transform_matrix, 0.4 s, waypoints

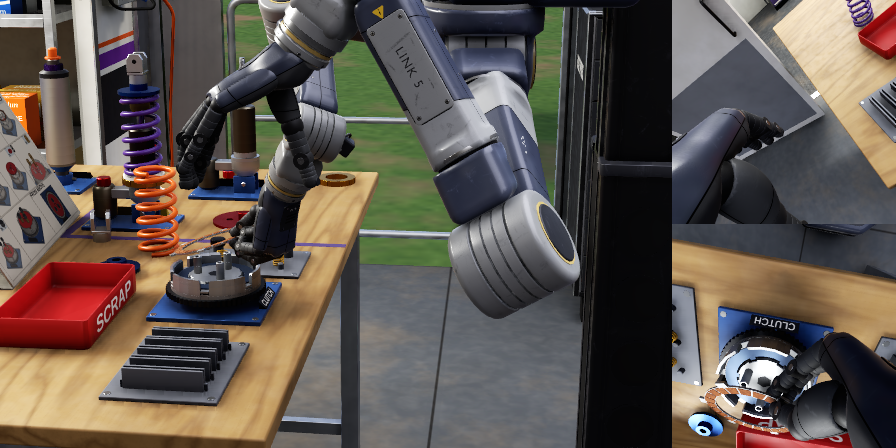R 431 -88 116, 82 -46 -34, -30 16 -94, 0, tips 15 40 124, 24 52 126, 7 53 124, -10 43 56, -22 42 51. L 305 370 328, 0 0 -100, -100 0 0, 96, tips 15 12 123, 21 -106 124, 4 -106 125, -13 -107 122, -28 -104 102. Base. Camera 61 1433 603, 14 -95 -29, -99 -15 -1
right matrix: -0.490 -0.295 0.820 0.431 -0.872 0.160 -0.463 -0.088 0.006 -0.942 -0.336 0.116; gripper: 0.000; thumb: 0.015 0.040 0.124; index: 0.024 0.052 0.126; middle: 0.007 0.053 0.124; ring: -0.010 0.043 0.056; little: -0.022 0.042 0.051
left matrix: 0.000 -1.000 -0.003 0.305 -1.000 0.000 -0.003 0.370 0.003 0.003 -1.000 0.328; gripper: 0.096; thumb: 0.015 0.012 0.123; index: 0.021 -0.106 0.124; middle: 0.004 -0.106 0.125; ring: -0.013 -0.107 0.122; little: -0.028 -0.104 0.102
base: 0.000 0.000 0.000

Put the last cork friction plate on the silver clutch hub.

right matrix: -0.498 -0.293 0.816 0.431 -0.865 0.231 -0.445 -0.087 -0.059 -0.928 -0.369 0.108; thumb: 0.018 0.063 0.114; index: 0.021 0.040 0.121; middle: 0.006 0.045 0.120
left matrix: 0.000 -1.000 -0.002 0.305 -1.000 0.000 -0.002 0.369 0.002 0.002 -1.000 0.328
